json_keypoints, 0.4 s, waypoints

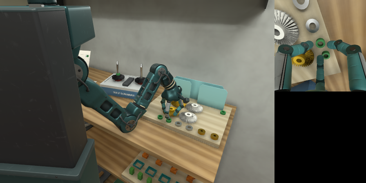R 338 -360 872, 0 0 -100, -16 99 0, 37, tips 0 -27 152, 23 14 152, -23 13 152. Base. Camera -393 -259 1366, 89 8 -45, 9 -100 0
{"arm": {"points": [338.4, -359.9, 992.5, 342.4, -388.3, 872.5, 333.5, -331.7, 872.5], "thumb": [0.0, -27.2, 152.3], "index": [23.5, 13.6, 152.0], "middle": [-22.9, 13.2, 152.5]}, "base": [0.0, 0.0, 0.000]}

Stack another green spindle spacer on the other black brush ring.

{"arm": {"points": [338.8, -359.3, 959.5, 343.2, -388.0, 839.6, 334.7, -331.4, 839.4], "thumb": [0.0, -26.8, 152.5], "index": [23.8, 13.2, 152.0], "middle": [-23.2, 13.2, 152.6]}}
